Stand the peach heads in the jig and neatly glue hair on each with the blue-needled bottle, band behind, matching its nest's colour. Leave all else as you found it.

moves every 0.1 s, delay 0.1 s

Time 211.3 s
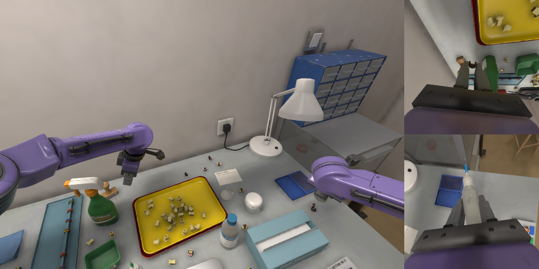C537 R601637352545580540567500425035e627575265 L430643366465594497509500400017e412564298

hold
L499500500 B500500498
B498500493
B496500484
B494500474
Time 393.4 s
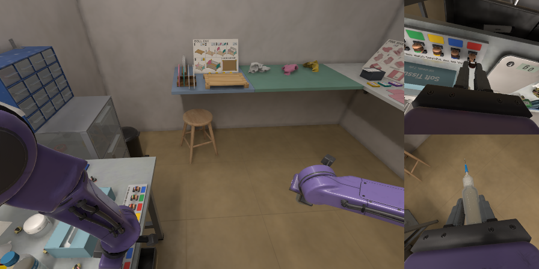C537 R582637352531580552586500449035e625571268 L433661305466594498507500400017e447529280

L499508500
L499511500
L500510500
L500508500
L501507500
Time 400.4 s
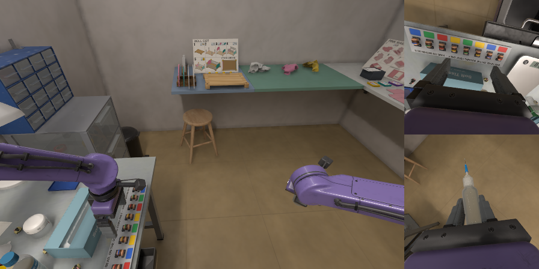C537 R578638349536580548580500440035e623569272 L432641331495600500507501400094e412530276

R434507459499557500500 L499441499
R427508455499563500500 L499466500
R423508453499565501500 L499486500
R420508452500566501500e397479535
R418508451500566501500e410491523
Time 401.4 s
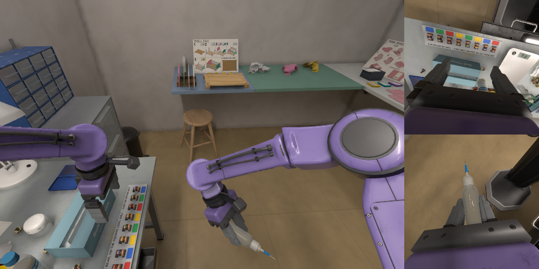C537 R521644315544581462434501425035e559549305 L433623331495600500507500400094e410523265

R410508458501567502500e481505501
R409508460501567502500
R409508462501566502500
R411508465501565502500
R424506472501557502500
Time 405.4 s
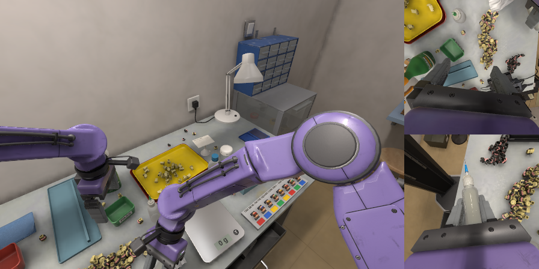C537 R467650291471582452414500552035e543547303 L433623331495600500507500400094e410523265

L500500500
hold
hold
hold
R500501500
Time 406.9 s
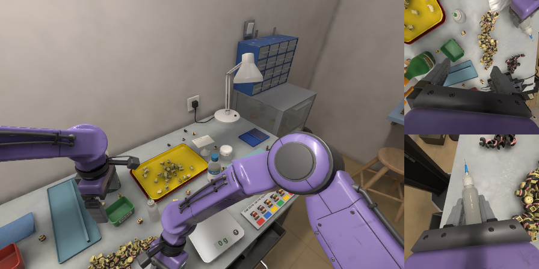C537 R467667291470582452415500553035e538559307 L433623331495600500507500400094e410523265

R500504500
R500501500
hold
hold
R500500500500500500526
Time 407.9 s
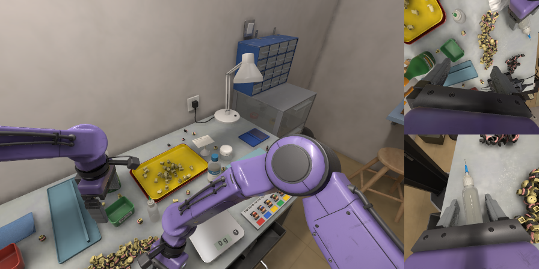C537 R467669291470582452415500553061e538561307 L433623331495600500507500400094e410523265

R500498500
R500493500
R500485500
R500473500
R500462499500500500534
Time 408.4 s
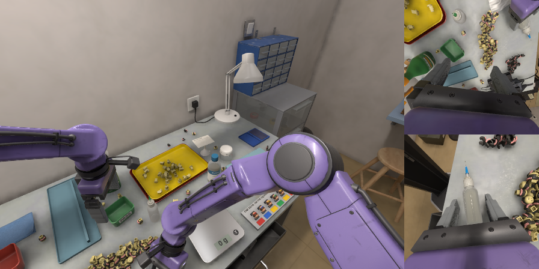C537 R466666291470582452415500553061e538559306 L433623331495600500507500400094e410523265

R500455499
R500451499
R500451499e515470488
R500452500e516473488
R500459500
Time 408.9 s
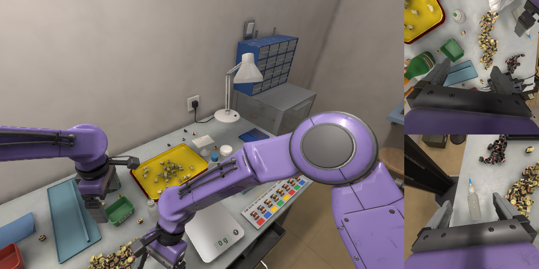C537 R467649291470583452415499553094e542548302 L433623331495600500507500400094e410523265

R500468500
R500481499
R500490500
hold
hold
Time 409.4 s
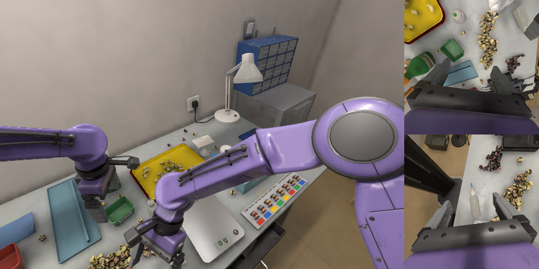C537 R467639291470583452415500553094e546541299 L433623331495600500507500400094e410523265

hold
hold
hold
hold
hold
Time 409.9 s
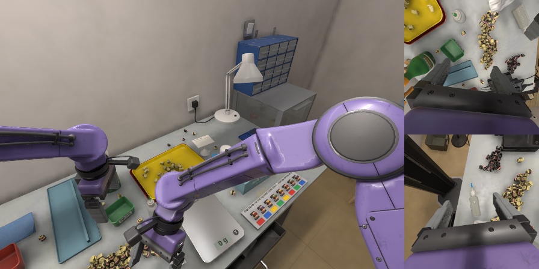C537 R467639291470582452415500553094e546541299 L433623331495600500507500400094e410523265

hold
hold
hold
hold
hold
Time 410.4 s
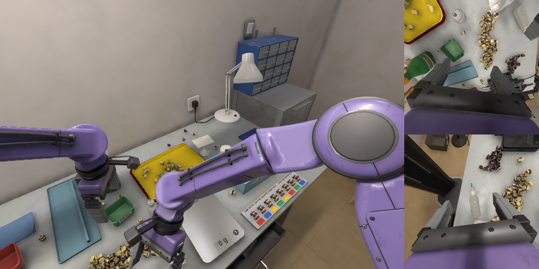C537 R467639291470582452415500553094e546541299 L433623331495600500507500400094e410523265

done
